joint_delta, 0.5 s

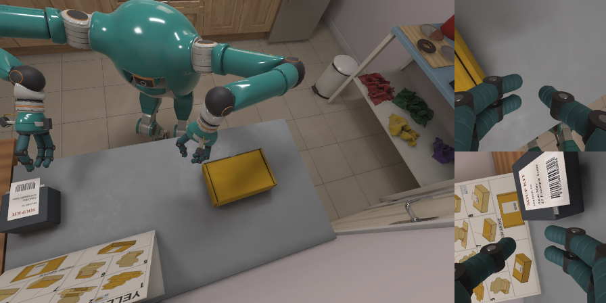R joints 135 86 -92 131 -129 62 81, 589 -173 150, 82 15 -55, -54 -10 -84, 28, tips 0 -23 146, 12 22 146, -12 22 147. L joints 146 99 -92 117 -66 78 -43, 480 252 163, 27 -26 -93, -7 -97 25, 16, tips 0 17 145, 12 -16 147, -12 -16 147. Torso joints 348. Base. Camera 741 313 798, -42 8 -90, -14 98 15

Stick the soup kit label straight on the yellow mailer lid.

R501498500500500503501501t500500500i500500500m500499500 L500503500501500499499501t500500500i500500500m500500500 B504479470
